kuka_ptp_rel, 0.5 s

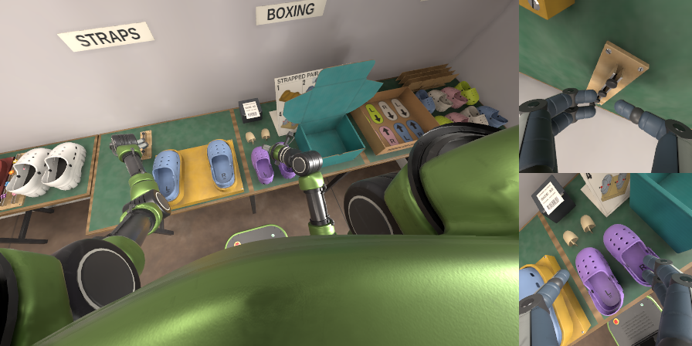R joints 0 -24 139 30 -63 112, 447 -186 962, 54 -12 -84, -51 -84 -20, 105, tips 0 -62 145, 12 60 147, -12 60 147. L joints 20 29 59 -30 -60 -68, 723 477 831, 62 -2 -79, -28 93 -25, 22, tips 0 20 130, 12 -19 130, -12 -19 130. Torso joints 638. Base. Camera 90 -14 1620, 39 -10 -92, -25 -97 0

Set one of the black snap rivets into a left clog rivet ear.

R: GRIP(105.2)
L: PTP_REL {A1 0.02, A2 0.58, A3 -3.72, A4 -1.01, A5 2.70, A6 1.91}
L: GRIP(22.3)
